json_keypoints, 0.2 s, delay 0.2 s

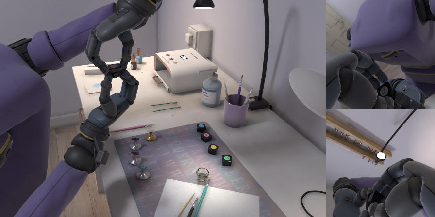R 455 199 295, 0 1 100, 34 94 0, 17, tips 17 24 105, 26 57 106, 7 57 106. L 453 199 324, 1 0 -100, 68 73 1, 24, tips 17 -20 105, 26 -60 106, 7 -60 106. Camera 785 -278 576, -36 77 -53, 91 42 1
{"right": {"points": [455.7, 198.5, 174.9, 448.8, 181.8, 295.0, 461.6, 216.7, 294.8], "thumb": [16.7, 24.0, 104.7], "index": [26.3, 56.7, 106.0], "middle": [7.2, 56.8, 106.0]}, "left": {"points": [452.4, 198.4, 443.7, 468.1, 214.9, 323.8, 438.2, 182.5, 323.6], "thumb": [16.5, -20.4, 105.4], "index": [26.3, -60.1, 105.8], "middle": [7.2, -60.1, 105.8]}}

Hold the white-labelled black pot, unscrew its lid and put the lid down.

{"right": {"points": [456.0, 198.8, 175.5, 451.6, 189.1, 295.6, 459.3, 210.1, 295.5], "thumb": [18.2, 41.3, 98.9], "index": [26.3, 44.9, 101.7], "middle": [7.2, 50.5, 103.8]}, "left": {"points": [452.7, 197.0, 443.7, 458.8, 210.3, 323.8, 447.3, 184.4, 323.6], "thumb": [16.5, -24.0, 104.7], "index": [26.3, -58.0, 106.2], "middle": [7.2, -59.9, 105.9]}}
